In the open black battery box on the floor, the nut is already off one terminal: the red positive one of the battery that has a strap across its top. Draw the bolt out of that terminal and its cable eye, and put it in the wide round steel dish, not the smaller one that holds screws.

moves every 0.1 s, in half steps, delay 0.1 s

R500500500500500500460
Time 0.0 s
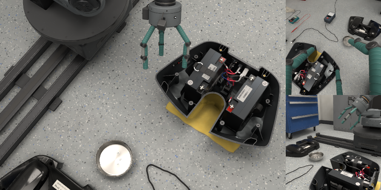C568 R500788389495575435420458458128e461691441

R507504503502506495460
R520512509505516485460
R527518512505522478460
R530520516506524476460
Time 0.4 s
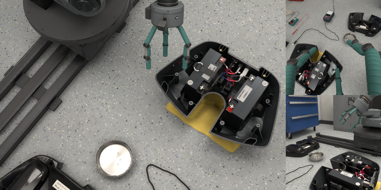C568 R503790390495577437414465463114e462692441

R532520516509526475460
R533520514509526475460
R533522514509526475460
R532522516510528476460
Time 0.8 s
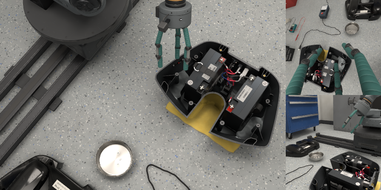C568 R510794393497581442403483481078e467694441

R532520516510528478460
R532518516510526478467
R533520514510526478500
R533520514510528478500
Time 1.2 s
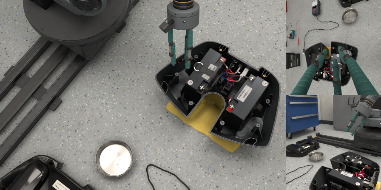C568 R517799397500585448400501502042e472696440

R532522516510528478500
R530520516511530481500
R531520514511530481500
R533520514511528481500
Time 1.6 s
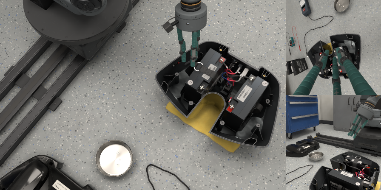C568 R523803400501588453403513522031e477698440

R532520516513528481500
R532520516513530481500
R530520516512530483500
R530522516512530483500
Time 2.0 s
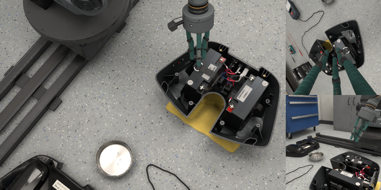C568 R530807403504592460414523545031e482701439

R533522514512530483500
R533522514512532483500
R530522516511532485500
R528522515513530486500
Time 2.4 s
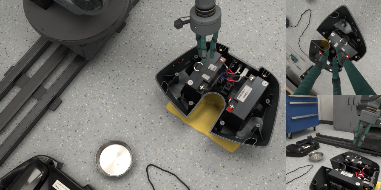C568 R538813407507594468433528569031e487705438

R530522516513530486500
R531522514513532486500
R530524516515532487500
R528524515514532489500
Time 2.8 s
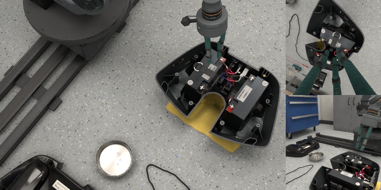C568 R545818410509596475455527585031e492709437

R528524515514532489500
R529526513513532490500
R527528512513532490500
R527528514513532490500
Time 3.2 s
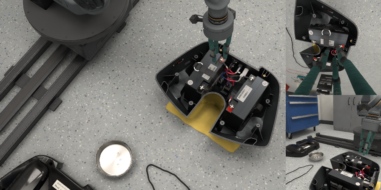C568 R551824413511598482480520596031e497713435

R524528510513532490500
R521532511513532490500
R518532508511526494500
R515530506508516497500e512528492
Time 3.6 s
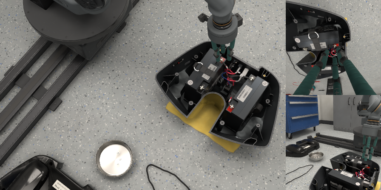C568 R556829415513598487503512599031e501718434

R509520504503508497500
hold
R499502502
R500500500
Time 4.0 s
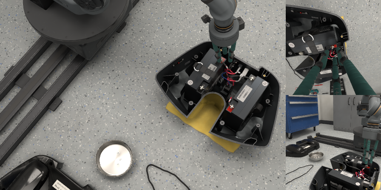C568 R558834416514599490511509599031e503722433

hold
R501504498
R502512496
R502516496
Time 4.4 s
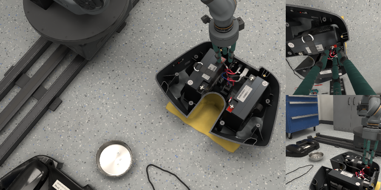C568 R558835416514599490511509599031e503723433

R501516498
R500516500
R500516500
R500514500
